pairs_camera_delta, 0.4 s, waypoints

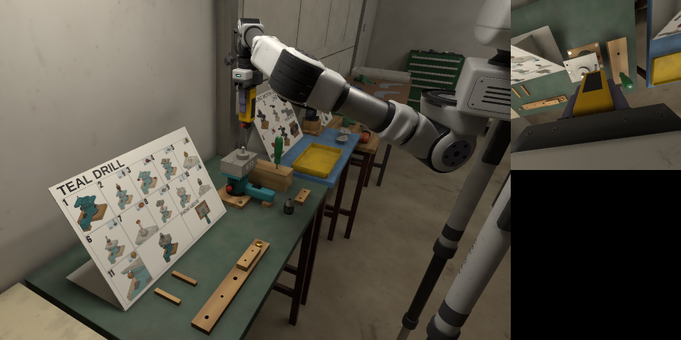R -27 -203 982, -4 88 46, 47 -39 79, 42. Base. Camera 593, 5 -88 -47

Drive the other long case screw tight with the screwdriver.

position x=+17 y=-16 z=+27 rotation rx=-0.3 ry=+1.1 rz=+0.2 grip=-10 | base forward=+0 left=+0 turn_left=+0.1
